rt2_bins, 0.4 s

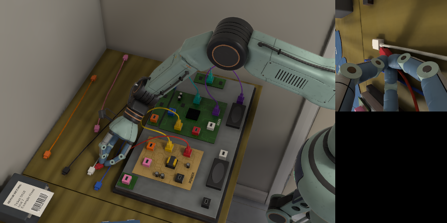R 656 174 834, 30 75 -60, -50 -41 -76, 2, tips 0 -10 148, 8 -2 146, -7 4 147. Base. Camera 246 785 1907, 21 -61 -76, -95 -33 0

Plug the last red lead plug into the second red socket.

0 128 128 130 128 128 128 255 128 126 128 124 126 128 132 126 128 128 128 128
